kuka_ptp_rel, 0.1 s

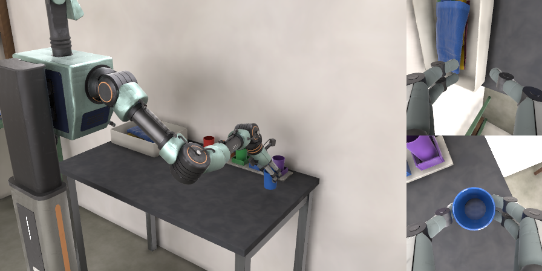R joints -1 54 96 40 -63 117, 530 -537 95, 50 -17 -85, -33 -94 0, 45, tips 0 -32 146, 12 30 146, -12 30 146. L joints 0 11 134 13 -103 9, 468 249 168, 50 -5 -86, -87 0 -50, 46, tips 0 32 145, 12 -31 146, -12 -31 147. Torso joints 742. Base. Camera -750 -1200 844, 73 56 -38, 61 -79 -1

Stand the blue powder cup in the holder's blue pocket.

R: PTP_REL {A1 1.53, A2 -1.57, A3 0.58, A4 -0.64, A5 -1.77, A6 -1.58}
R: GRIP(30.3)
L: GRIP(45.6)
